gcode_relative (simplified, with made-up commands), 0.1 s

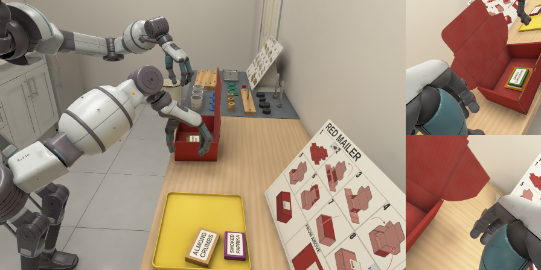R 774 -201 979, 0 -1 -100, 100 5 0, 72, tips 21 12 153, 30 104 155, 6 104 155. L 698 243 1056, 9 -6 -99, -84 53 -10, 30, tips 21 -33 153, 29 -83 155, 6 -83 155. Base. Camera 847 -1011 1460, -3 88 -47, 100 4 3

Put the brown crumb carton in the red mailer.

T1 G91 G1 X5.2 Y-27.6 Z-1.6 A0.0 B0.0 C-1.9 S71.9
